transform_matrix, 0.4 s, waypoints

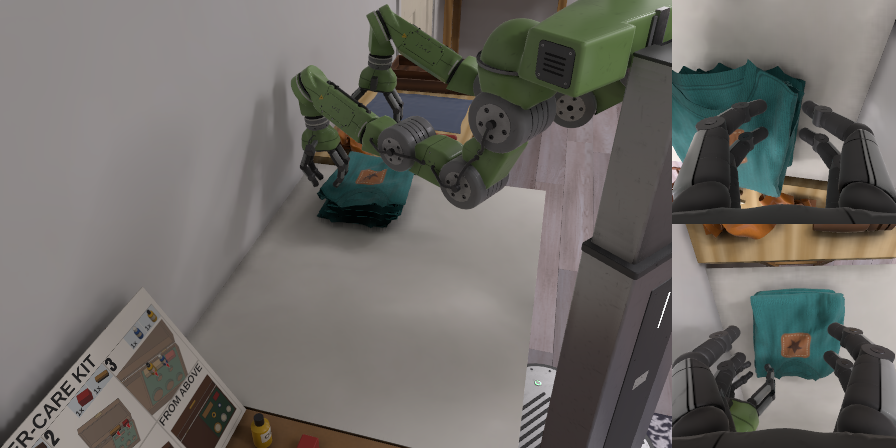R 623 98 205, 6 9 -99, -78 -62 -11, 98, tips 18 -57 147, 18 57 147, -18 57 146, -18 -57 147. L 597 268 105, -9 -6 -99, 78 62 -11, 39, tips 18 27 147, 18 -27 147, -18 -27 147, -18 27 147. Base. Camera -579 984 916, 70 -43 -57, -56 -83 -5
right matrix: 0.621 -0.781 0.062 0.623 -0.783 -0.615 0.093 0.098 -0.035 -0.106 -0.994 0.205; gripper: 0.098; thumb: 0.018 -0.057 0.147; index: 0.018 0.057 0.147; middle: -0.018 0.057 0.146; ring: -0.018 -0.057 0.147
left matrix: -0.624 0.777 -0.087 0.597 0.781 0.621 -0.064 0.268 0.004 -0.108 -0.994 0.105; gripper: 0.039; thumb: 0.018 0.027 0.147; index: 0.018 -0.027 0.147; middle: -0.018 -0.027 0.147; ring: -0.018 0.027 0.147
base: 0.000 0.000 0.000

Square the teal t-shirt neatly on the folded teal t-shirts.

right matrix: 0.622 -0.780 0.068 0.623 -0.783 -0.616 0.093 0.098 -0.031 -0.111 -0.993 0.205
left matrix: -0.624 0.779 -0.060 0.595 0.781 0.623 -0.045 0.268 0.003 -0.075 -0.997 0.113
